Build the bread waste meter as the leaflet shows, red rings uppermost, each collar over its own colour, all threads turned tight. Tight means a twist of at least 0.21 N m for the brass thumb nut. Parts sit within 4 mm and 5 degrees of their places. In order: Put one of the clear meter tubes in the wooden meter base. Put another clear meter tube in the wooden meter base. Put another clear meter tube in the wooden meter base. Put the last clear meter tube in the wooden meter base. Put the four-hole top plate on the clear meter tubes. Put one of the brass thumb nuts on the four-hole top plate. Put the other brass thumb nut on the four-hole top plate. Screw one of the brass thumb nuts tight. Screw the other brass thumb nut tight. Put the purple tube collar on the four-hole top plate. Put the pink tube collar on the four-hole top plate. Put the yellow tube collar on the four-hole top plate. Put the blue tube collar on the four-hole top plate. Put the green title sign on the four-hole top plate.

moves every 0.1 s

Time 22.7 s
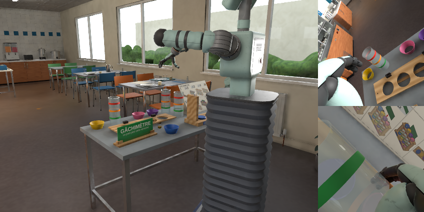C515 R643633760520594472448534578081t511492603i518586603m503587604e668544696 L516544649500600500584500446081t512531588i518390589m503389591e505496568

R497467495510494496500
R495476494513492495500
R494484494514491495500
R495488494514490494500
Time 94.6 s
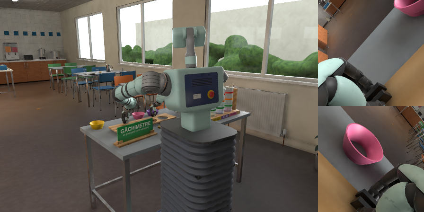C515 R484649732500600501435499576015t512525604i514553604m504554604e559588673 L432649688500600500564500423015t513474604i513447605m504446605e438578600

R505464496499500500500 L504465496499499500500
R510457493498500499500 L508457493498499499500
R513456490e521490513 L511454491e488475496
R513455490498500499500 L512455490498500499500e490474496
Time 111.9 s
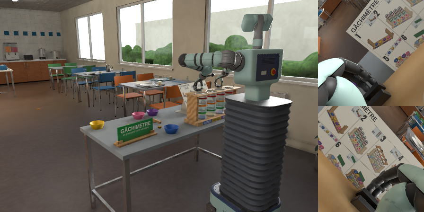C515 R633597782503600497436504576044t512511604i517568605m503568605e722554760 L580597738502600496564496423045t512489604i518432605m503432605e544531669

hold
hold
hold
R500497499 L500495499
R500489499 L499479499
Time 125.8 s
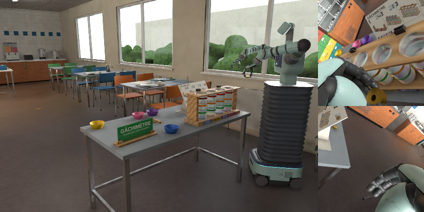C515 R704568907500600500401500513046t512510604i517569605m503569605e789516945 L681569739500600500599500487022t513478604i518445605m503444605e754507684

Lt501482495i499511497 B524460543
Lt501480494i499512496m500508497 B527455549
Lt501479493i499513496 B529451553
Li499512496 B531448556
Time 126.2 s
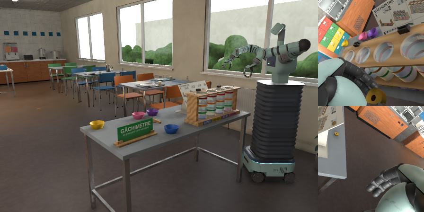C515 R681568914500600500400500499046t512510604i517569605m503569605e760516964 L683569744500600500600500502021t513478604i518445605m503444605e764507700

Lt501484495i499510497m501507497 B534446559
Lt501486497i500508498m501506498 B535443562
B536442564
B537441565
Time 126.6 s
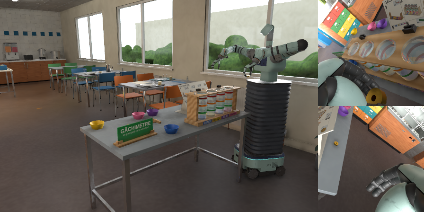C515 R650569918500600500402500480046t512510604i517569605m503569605e718516981 L685568751500600500598500521022t513478605i518445605m503444605e772507723

Lt501487496i499507498 B537441565
Lt501488497i499506498m500505498 B536442564
B535443562
Lt501486496i499507498m500506498 B534445560
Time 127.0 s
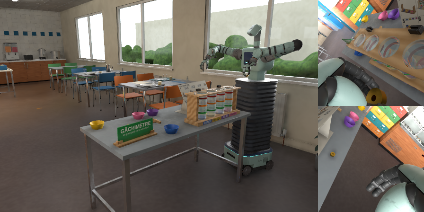C515 R618569915500600500408500461046t512510604i517569605m503569605e672516990 L685568758500600500592500540022t513478605i518445605m503444605e776507748

Lt501483495i499509498 B532447557
Lt501485496i499508498m501506498 B530451553
Lt501487497 B527455548
Lt500488497i500507498 B524459544
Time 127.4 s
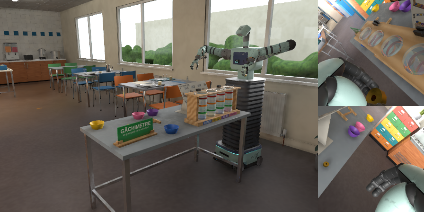C515 R594569908500600500415500447046t512510604i517569605m503569605e633516991 L684568764500600500585500553021t513478605i518444605m503444605e776507769

Lm500505498 B521465539
B518470532
B514475526
B510482520
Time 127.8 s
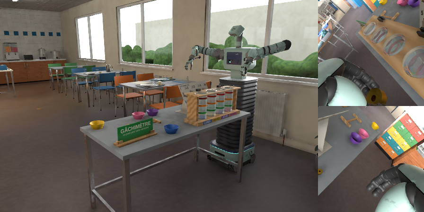C515 R576569900500600500422500437046t512510604i517569605m503569605e608516988 L682569768500600500577500563022t513478605i518445605m503444605e774507783

B507489513
B503495505
hold
hold
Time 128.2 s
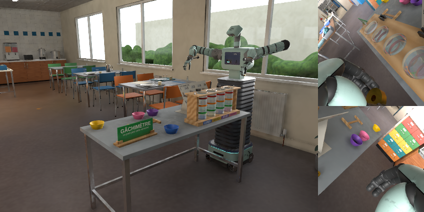C515 R573569898500600500424500435046t512510604i517569605m503569605e603515987 L682569768500600500576500565022t513478605i518445605m503444605e773507786

hold
hold
hold
hold
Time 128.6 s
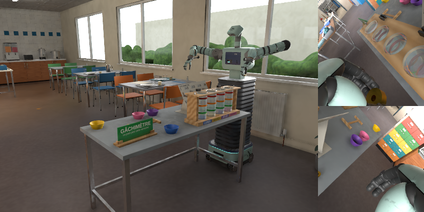C515 R573569898500600500424500436046t512510604i517569605m503569605e603516986 L683569768500600500576500565022t513478605i518445605m503444605e773507785

hold
hold
hold
R498513490500498500500
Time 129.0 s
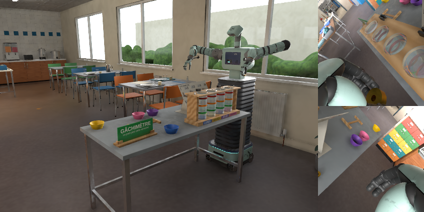C515 R573569898500600500424500436046t512510604i517569605m503569605e603516987 L683569768500600500576500565022t513478605i518445605m503444605e773507785

R494529479500496500500
R491537474500494500500
R491539472500494500500
R492540470499494501500
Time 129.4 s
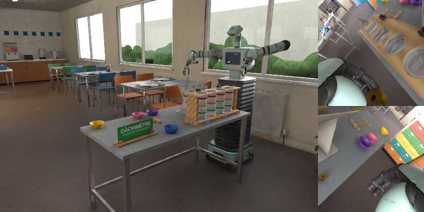C515 R570582889501600501428501430046t512510604i517569605m503569605e595534977 L683569768500600500576500565022t513478605i518445605m503444605e773507785

R493540470499494501500
R493540471499494501500
R492541471500493501500
R492541471500493501500
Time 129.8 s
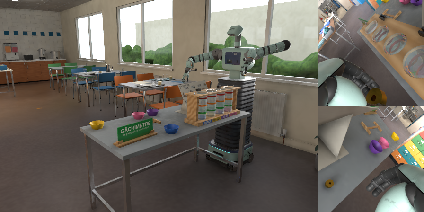C515 R566603874501600501436501423046t512510604i517569605m503569605e592551965 L683568768500600500576500565022t513478605i518445605m503444605e773507785

R491540471499494501500
R491541471499494501500
R492541471499494501500
R492540470499494501500
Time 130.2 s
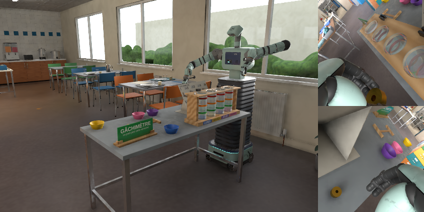C515 R562619862501600501443501418046t512510604i517569605m503569605e593563950 L683569768500600500576500565022t513478605i518445605m503444605e773507785

R492540471499494501500
R492540471499494501500
R492540473500494501500
R494536481500496501500
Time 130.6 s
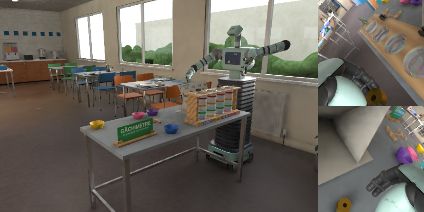C515 R559640847501600501452501412046t512510604i517569605m503569605e597571931 L683569768500600500576500565022t513478605i518445605m503444605e773507785

R497529491
R499517498
hold
R500499501499500501500
